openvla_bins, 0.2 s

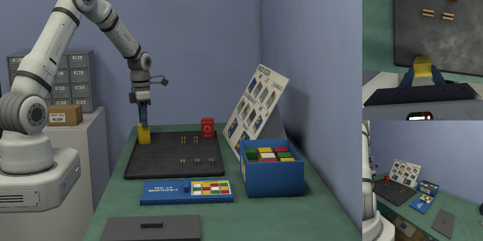R -138 7 2020, 5 97 22, 22 21 -95, 44. Base. Camera 520, -4 -98 -22

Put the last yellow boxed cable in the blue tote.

127 110 124 128 128 128 80 128 128 128
